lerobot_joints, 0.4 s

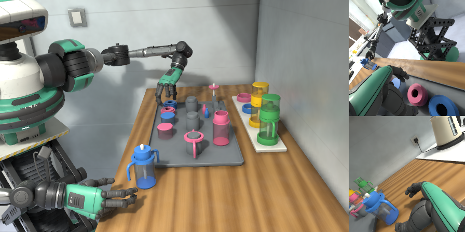R joints 68 49 -79 105 -136 9 -80, 548 23 47, -2 94 -34, 100 3 0, 74, tips 15 2 124, 24 91 125, 6 92 125, -10 40 66, -21 39 60. L joints 116 115 -98 101 122 -104 -98, 264 498 75, 1 -1 -100, 1 100 -1, 69, tips 15 -4 125, 24 -88 126, 7 -88 126, -10 -41 66, -22 -39 60. Torso joints 199. Base. Camera 1083 -321 516, -63 66 -41, 74 67 -5
{"right_j1.pos": 68.0, "right_j2.pos": 48.8, "right_j3.pos": -78.9, "right_j4.pos": 105.4, "right_j5.pos": -136.0, "right_j6.pos": 8.8, "right_j7.pos": -79.6, "right_grip.pos": 77, "right_thumb_x.pos": 15.1, "right_thumb_y.pos": 2.3, "right_thumb_z.pos": 124.2, "right_index_x.pos": 23.9, "right_index_y.pos": 90.9, "right_index_z.pos": 125.3, "right_middle_x.pos": 6.0, "right_middle_y.pos": 91.6, "right_middle_z.pos": 125.5, "right_ring_x.pos": -9.6, "right_ring_y.pos": 40.0, "right_ring_z.pos": 65.8, "right_little_x.pos": -21.1, "right_little_y.pos": 38.8, "right_little_z.pos": 59.8, "left_j1.pos": 115.7, "left_j2.pos": 115.1, "left_j3.pos": -98.2, "left_j4.pos": 101.2, "left_j5.pos": 122.3, "left_j6.pos": -103.7, "left_j7.pos": -97.7, "left_grip.pos": 72, "left_thumb_x.pos": 14.6, "left_thumb_y.pos": -4.4, "left_thumb_z.pos": 124.5, "left_index_x.pos": 23.9, "left_index_y.pos": -88.2, "left_index_z.pos": 125.6, "left_middle_x.pos": 6.5, "left_middle_y.pos": -88.4, "left_middle_z.pos": 125.7, "left_ring_x.pos": -9.7, "left_ring_y.pos": -40.5, "left_ring_z.pos": 65.6, "left_little_x.pos": -21.6, "left_little_y.pos": -39.4, "left_little_z.pos": 59.7, "t1.pos": 199.0, "forward.pos": 0.0, "left.pos": 0.0, "turn_left.pos": 0.0}

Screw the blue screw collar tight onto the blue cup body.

{"right_j1.pos": 68.2, "right_j2.pos": 48.9, "right_j3.pos": -78.7, "right_j4.pos": 105.7, "right_j5.pos": -136.0, "right_j6.pos": 9.0, "right_j7.pos": -79.5, "right_grip.pos": 77, "right_thumb_x.pos": 15.3, "right_thumb_y.pos": 2.6, "right_thumb_z.pos": 124.2, "right_index_x.pos": 23.9, "right_index_y.pos": 90.7, "right_index_z.pos": 125.2, "right_middle_x.pos": 6.0, "right_middle_y.pos": 91.3, "right_middle_z.pos": 125.5, "right_ring_x.pos": -9.6, "right_ring_y.pos": 40.1, "right_ring_z.pos": 65.5, "right_little_x.pos": -21.0, "right_little_y.pos": 38.6, "right_little_z.pos": 59.9, "left_j1.pos": 100.3, "left_j2.pos": 114.8, "left_j3.pos": -90.8, "left_j4.pos": 91.3, "left_j5.pos": 121.4, "left_j6.pos": -109.0, "left_j7.pos": -120.2, "left_grip.pos": 72, "left_thumb_x.pos": 14.7, "left_thumb_y.pos": -4.5, "left_thumb_z.pos": 124.5, "left_index_x.pos": 23.9, "left_index_y.pos": -88.3, "left_index_z.pos": 125.6, "left_middle_x.pos": 6.5, "left_middle_y.pos": -88.5, "left_middle_z.pos": 125.7, "left_ring_x.pos": -9.7, "left_ring_y.pos": -40.5, "left_ring_z.pos": 64.9, "left_little_x.pos": -21.3, "left_little_y.pos": -39.5, "left_little_z.pos": 59.4, "t1.pos": 197.3, "forward.pos": 0.0, "left.pos": 0.0, "turn_left.pos": 0.0}
